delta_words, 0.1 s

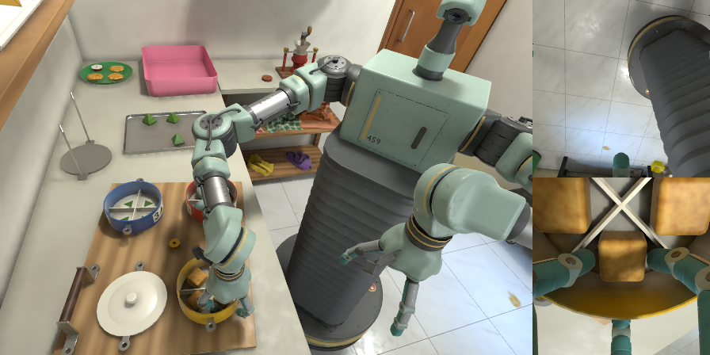R -17 683 294, 0 100 0, 92 0 40, 52, tips 0 -33 146, 28 17 148, -31 18 146. L 276 495 261, 0 100 0, -83 0 55, 142, tips 0 82 147, 71 -41 147, -71 -41 147. Base. Camera 732, 7 69 72, 99 -10 0

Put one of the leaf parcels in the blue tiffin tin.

R up 6 open 1t500500500i500500500m500500500 L right 0 B500500500
